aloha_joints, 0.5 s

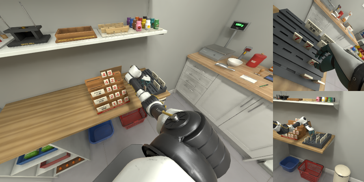R joints 35 28 57 -18 -97 90, 456 -583 100, -2 -5 -100, -34 -94 5, 16, tips 15 31 125, 24 63 126, 6 62 125, -10 40 66, -21 39 59. Torso joints 441. Base. Head -45 46. Camera 50 -62 686, 49 -49 -72, -70 -71 0
[0.619, 0.480, 0.994, -0.316, -1.700, 1.578, 0.17, 0.015, 0.031, 0.125, 0.024, 0.063, 0.126, 0.006, 0.062, 0.125, -0.010, 0.040, 0.066, -0.021, 0.039, 0.059, 0.441, 0.000, 0.000, 0.000, -0.781, 0.798]

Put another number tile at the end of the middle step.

[0.609, 0.463, 0.927, -0.324, -1.631, 1.615, 0.00, 0.015, 0.041, 0.125, 0.024, 0.050, 0.126, 0.006, 0.052, 0.125, -0.010, 0.040, 0.065, -0.021, 0.039, 0.059, 0.441, 0.000, 0.000, 0.000, -0.779, 0.798]
